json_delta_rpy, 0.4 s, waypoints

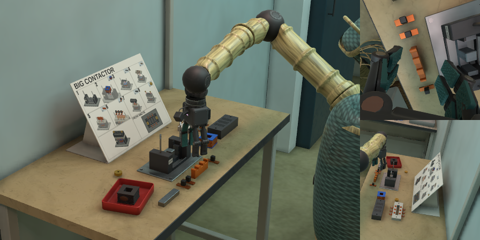R 578 133 108, 1 1 -100, 78 -62 0, 69. Camera -101 1670 937, 39 -83 -40, -90 -44 1

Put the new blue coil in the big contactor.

{"arm": {"position": {"x": 15.7, "y": -152.5, "z": -1.9}, "rotation": {"roll": -0.6, "pitch": 0.4, "yaw": 25.3}}}
